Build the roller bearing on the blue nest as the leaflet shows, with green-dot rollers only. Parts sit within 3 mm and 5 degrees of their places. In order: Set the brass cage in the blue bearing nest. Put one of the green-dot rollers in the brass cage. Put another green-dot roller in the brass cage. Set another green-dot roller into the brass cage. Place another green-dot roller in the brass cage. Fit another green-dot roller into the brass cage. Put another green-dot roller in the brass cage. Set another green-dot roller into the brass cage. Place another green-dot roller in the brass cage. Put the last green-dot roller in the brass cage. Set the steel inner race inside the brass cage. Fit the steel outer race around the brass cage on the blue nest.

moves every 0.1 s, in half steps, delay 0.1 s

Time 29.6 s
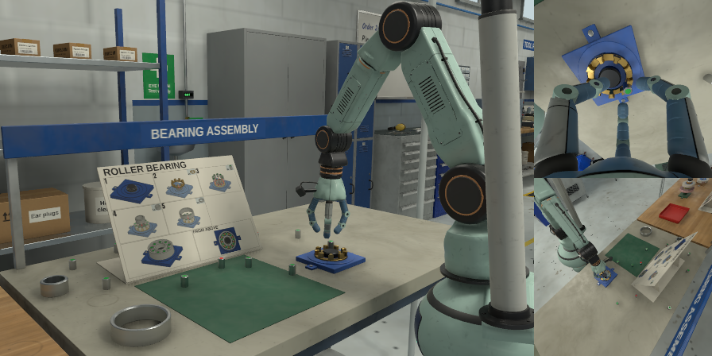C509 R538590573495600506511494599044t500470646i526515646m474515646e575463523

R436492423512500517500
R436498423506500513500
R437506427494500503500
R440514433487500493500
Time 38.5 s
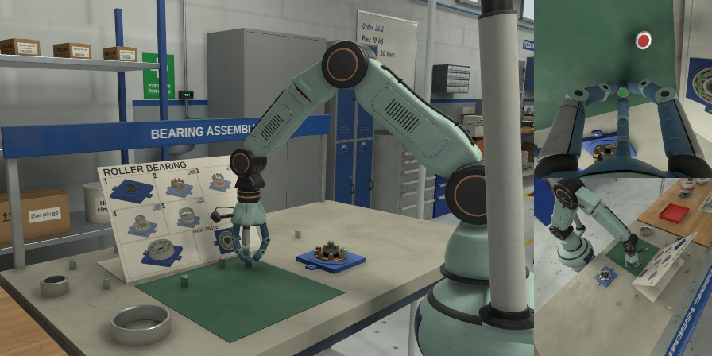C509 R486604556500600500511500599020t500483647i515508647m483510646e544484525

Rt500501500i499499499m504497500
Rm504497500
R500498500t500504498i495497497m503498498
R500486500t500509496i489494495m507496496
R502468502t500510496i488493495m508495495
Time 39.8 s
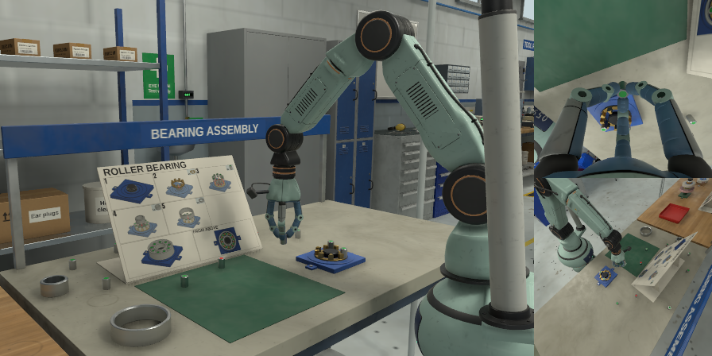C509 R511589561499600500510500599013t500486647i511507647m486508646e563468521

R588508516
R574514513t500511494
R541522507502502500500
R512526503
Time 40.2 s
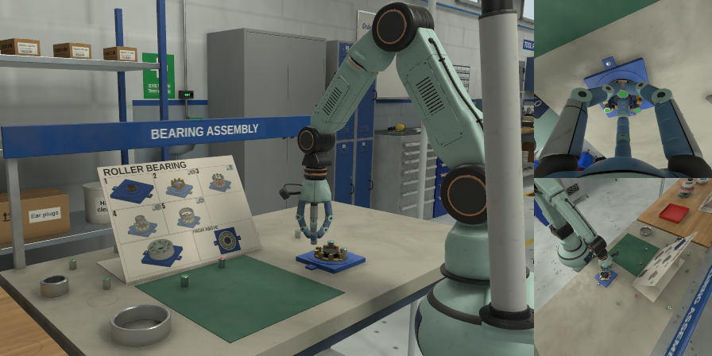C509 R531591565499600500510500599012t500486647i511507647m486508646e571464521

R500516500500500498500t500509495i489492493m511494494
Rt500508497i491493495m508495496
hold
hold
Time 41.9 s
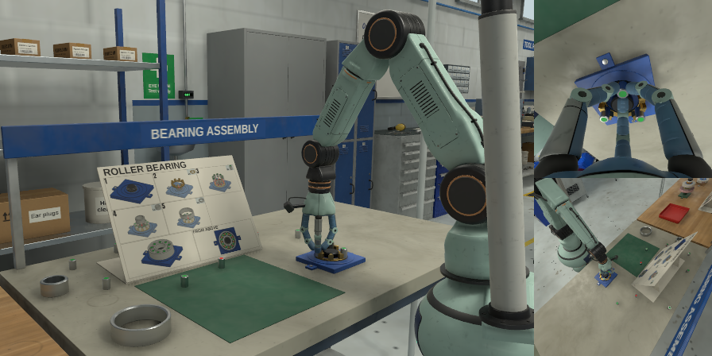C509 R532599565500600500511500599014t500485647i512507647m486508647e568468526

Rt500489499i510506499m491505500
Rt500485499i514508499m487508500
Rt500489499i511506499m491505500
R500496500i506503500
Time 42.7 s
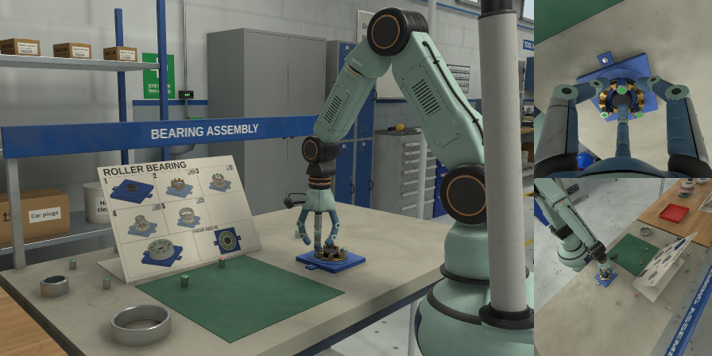C509 R532594567499600502511499599044t500470646i526515646m474515647e571465523

R489470580520500518500
R487486594524500517500
R486496598526500515500
R485500596522500512500
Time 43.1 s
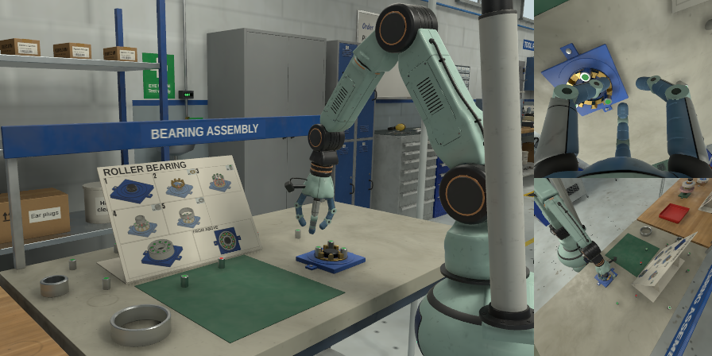C509 R529588586486598517512485598044t500470647i526515646m474515647e573465526

R486500598513502507500
R484502601502502500500
R482506603491500491500
R483514597482500484500
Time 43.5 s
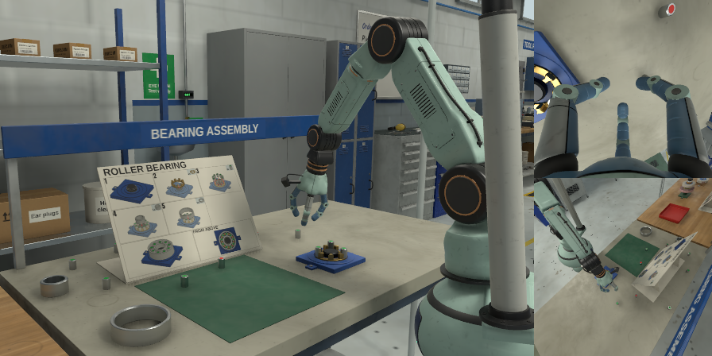C509 R525589608484596522513480597044t500470647i526515646m474515647e569474539

R486524582476500483500
R489530560476500485500
R494528531480500488500
R497522512487500490500
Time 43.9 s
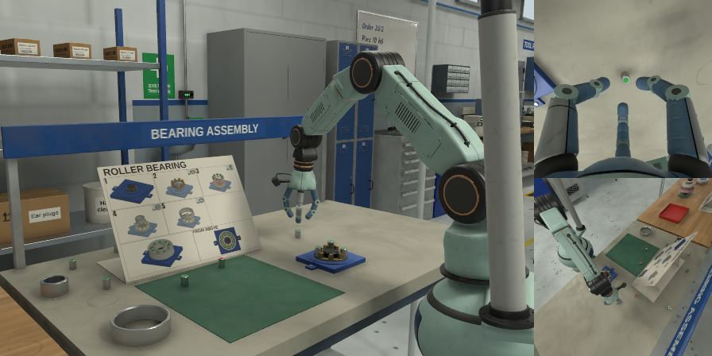C509 R523593622496600507511494599044t500470647i526515646m474515647e564488552

R498510504493500495500
hold
hold
hold
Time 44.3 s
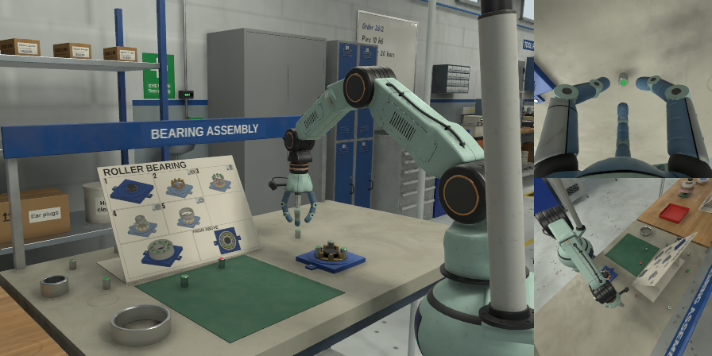C509 R523596624500600500511500599044t500470647i526515646m474515647e562494556

R500518500t500505500i496498500m504498500
R502536500
R502536500t500505500i496498500m504498500
R500528500t500505500i496498500m504498500
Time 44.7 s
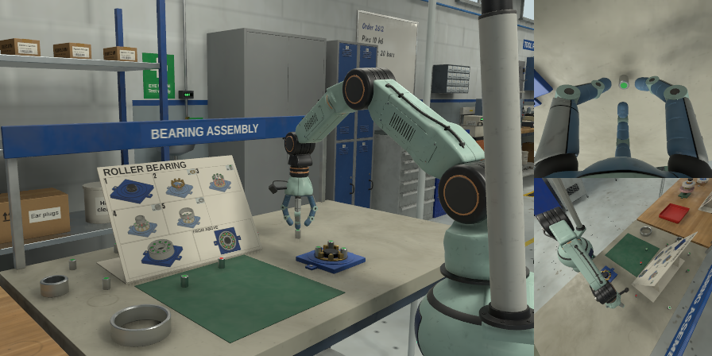C509 R523600623500600500511500599038t500474647i524514647m476514647e561496557

R500518500t500505500i496498500m504498500
R500510500t500505500i496498500m504497500
Rt500505500i496498500m504497500
Rt500505500i496497500m504497500
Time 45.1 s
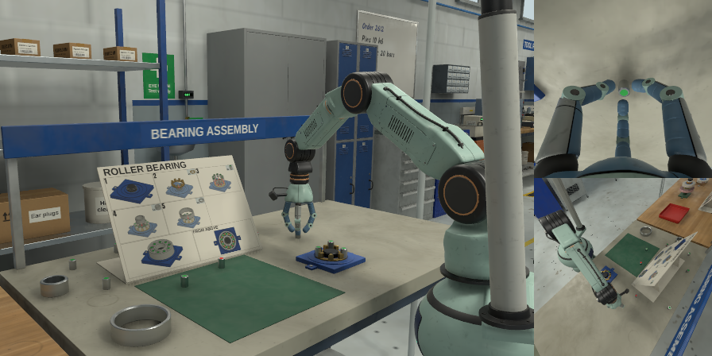C509 R523604623500600500511500599028t500479647i519511647m480512647e561498558

Rt500505500i496497500m505498500
Rt500505500i496497500m505498500
Rt500505500i496498500m505498500
Rt500500499i499500500m505497500
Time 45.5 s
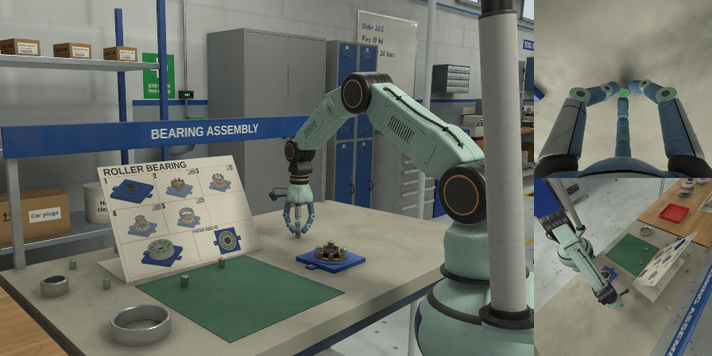C509 R523604623500600500511500599017t500485647i515509647m485509647e561498558

R500498500t500501499i498499499m501499499
R500486500t500505497i493496496m506496496
R502466498500498500500t500509496i488493494m509495494
R508444485500492500500
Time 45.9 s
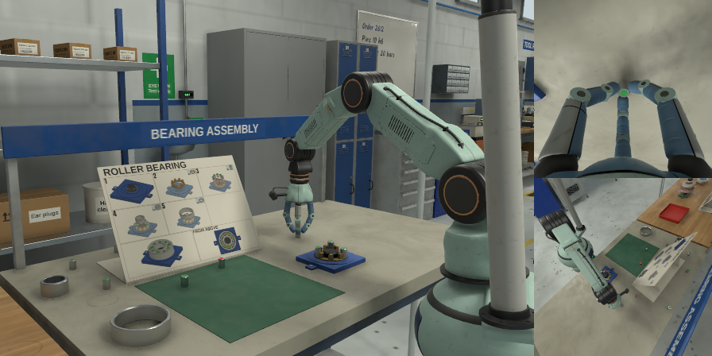C509 R523603623500600500511500599015t500486646i515508647m487507647e561497558

R518434466500486500500t500508497i490493495
R533446438500480500500
R544468416500476500500t500509497i489493494m510495495
R549484406498472500500t500509496i488492493m511494494
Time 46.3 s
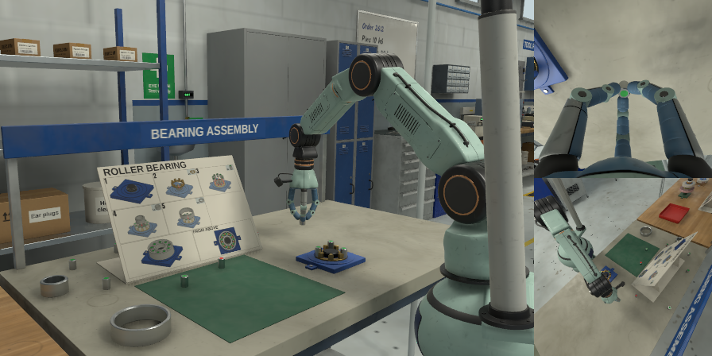C509 R527591616500600501501499600013t500487646i514508647m487507646e565485550

R549494404498470498500t500510495i487491492m512493493
R551500403498468498500t500511495i486491492m513493493
R551500403498466498500
R549500404498468500500t500510495
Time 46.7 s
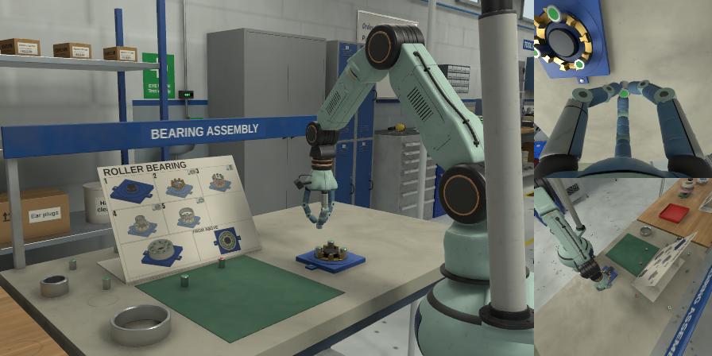C509 R540589592500600500475500597012t500487646i514508646m488507646e574468533

R549502406498470500500
R544508414500470498500
R536514431500474498500
R522520461498478498500
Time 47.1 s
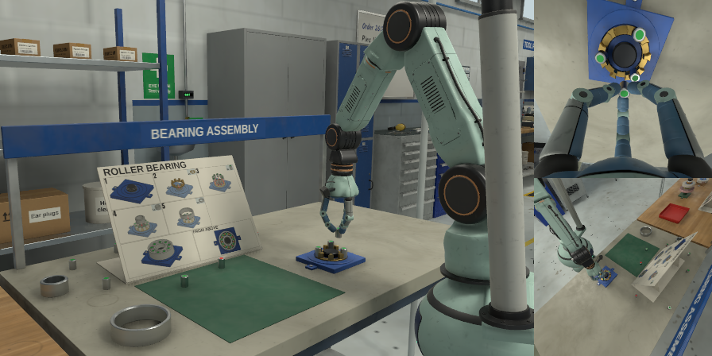C509 R549590575500600501456499590012t500488646i514508646m488507646e578462524

R509524487498482500500
R500518498498490500500
hold
R500500500
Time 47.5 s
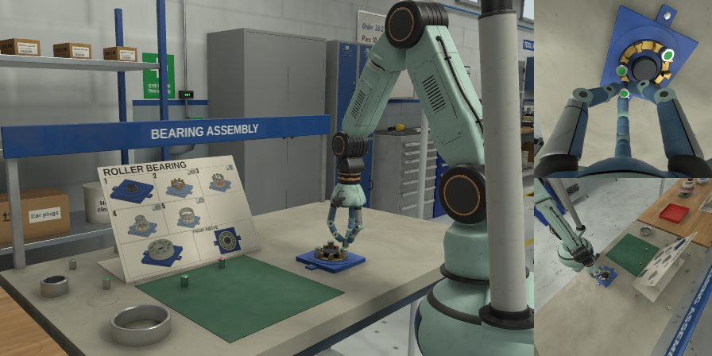C509 R552594570500600500444500583012t500488646i514508646m488507646e578462524

Ri487490492
hold
R500504500
R500510500
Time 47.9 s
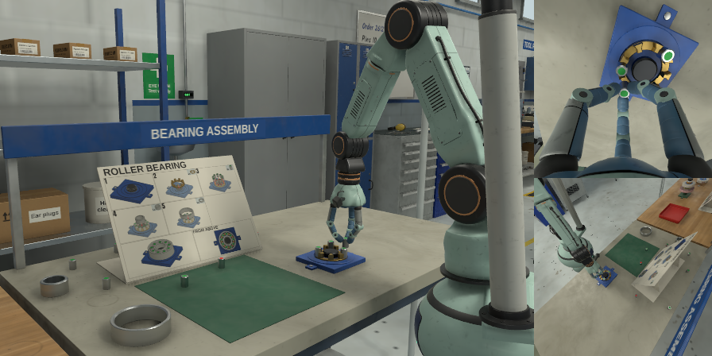C509 R552594570500600500444500583012t500487646i514508646m488507646e578462524

R500516500
R500518500
R500518500
R500514500
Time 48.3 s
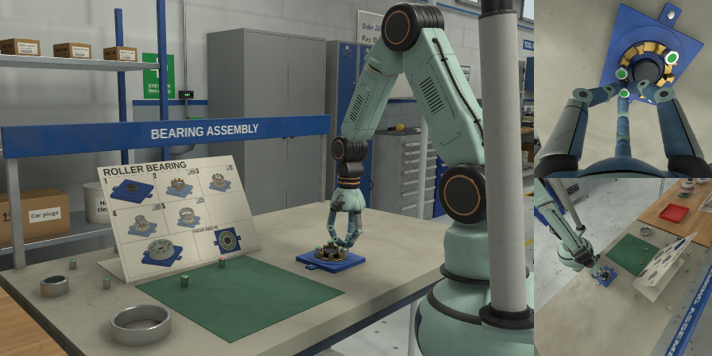C509 R552598570500600500444500583012t500487646i514508646m488507646e576464526

R500508500
hold
hold
R500502500t500505497i493495496m507497497
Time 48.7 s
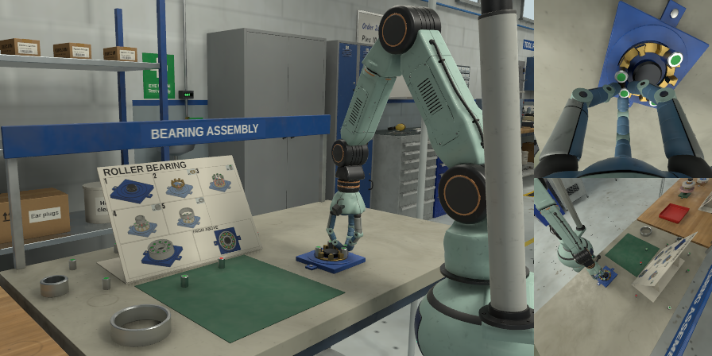C509 R552599569500600500444500583012t500487646i514508646m488507646e576465527

Rt500501500i499500500m501500500
Rt500498500i502501500m498501500
Rt500496500i504502500m496502500
Rt500488500i509505500m491505500
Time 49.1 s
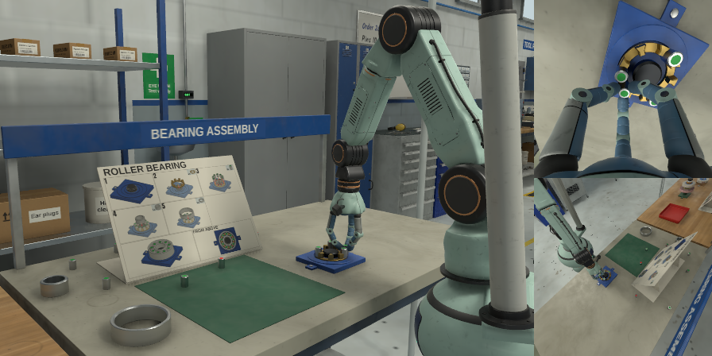C509 R552599570500600500444500583015t500486647i515509647m487508647e576465527

Rt500483500i513507500m486508500
Rt500487500i509505500m490506500
Rt500494500i504502500m494503500
R500498500
